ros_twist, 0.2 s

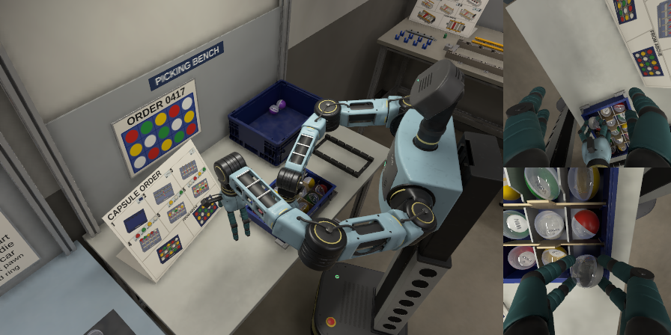R 414 104 83, 0 0 -100, -90 43 0, 29, tips 18 -23 131, 19 22 130, -19 23 131, -19 -24 131. L 550 256 249, 0 0 -100, 64 -77 0, 112, tips 18 66 131, 19 -66 131, -19 -66 131, -19 66 131. Base. Camera 312 874 1160, 19 -66 -72, -96 -28 0

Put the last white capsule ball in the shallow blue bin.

right_twist: {linear: {x: 0.001, y: -0.002, z: -0.039}, angular: {x: 0.00, y: 0.00, z: 0.00}}
right_gripper: {position: 0.014}
right_thumb: {thumb_x: 0.000, thumb_y: 0.000, thumb_z: 0.000}
right_index: {index_x: 0.000, index_y: 0.000, index_z: 0.000}
right_middle: {middle_x: 0.000, middle_y: 0.000, middle_z: 0.000}
right_ring: {ring_x: 0.000, ring_y: 0.000, ring_z: 0.000}
left_twist: {linear: {x: 0.000, y: 0.000, z: 0.000}, angular: {x: 0.00, y: 0.00, z: 0.00}}
left_gripper: {position: 0.112}
left_thumb: {thumb_x: 0.000, thumb_y: 0.000, thumb_z: 0.000}
left_index: {index_x: 0.000, index_y: 0.000, index_z: 0.000}
left_middle: {middle_x: 0.000, middle_y: 0.000, middle_z: 0.000}
left_ring: {ring_x: 0.000, ring_y: 0.000, ring_z: 0.000}
cmd_vel: {linear: {x: 0.000, y: 0.000}, angular: {z: 0.00}}
